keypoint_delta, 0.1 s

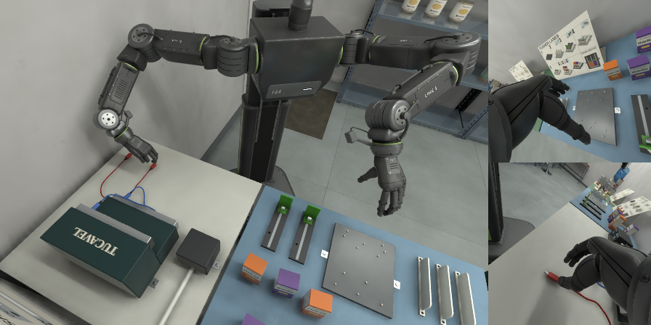R -313 735 632, 5 99 14, 91 1 -42, 26, tips 12 20 104, 20 58 105, 6 59 105, -8 34 55, -18 33 50. L 352 516 347, 0 100 0, -24 0 97, 81, tips 13 10 103, 18 -89 104, 3 -90 105, -11 -90 102, -24 -88 86. Base. Camera 800, 5 76 65, 100 -6 0

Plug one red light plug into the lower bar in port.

R499506502501501497502499501t500500500i500500500r500500499l500500500 L500500500500499500500499500 B500500500
